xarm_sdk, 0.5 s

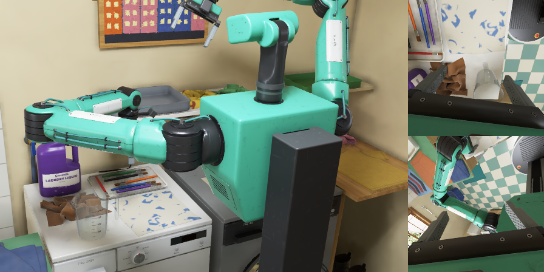R 433 48 702, -19 54 -82, -34 -82 -45, 110. L 553 216 265, 1 0 -100, -98 19 -1, 110. Base. Camera -952 776 991, 80 -46 -38, -48 -88 5
right.set_servo_cartesian([432.6, 48.1, 702.4, -151.1, 20.0, -12.0])
right.set_gripper_position(850)
left.set_servo_cartesian([552.6, 216.1, 264.9, -179.4, -0.2, -100.8])
left.set_gripper_position(850)
base.move(0.0, 0.0, 0.0)

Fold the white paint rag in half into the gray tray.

right.set_servo_cartesian([468.4, 120.5, 681.5, -137.6, 54.2, -32.0])
left.set_servo_cartesian([552.6, 216.0, 264.7, -179.4, -0.2, -100.8])
base.move(-0.1, -0.1, 0.0)
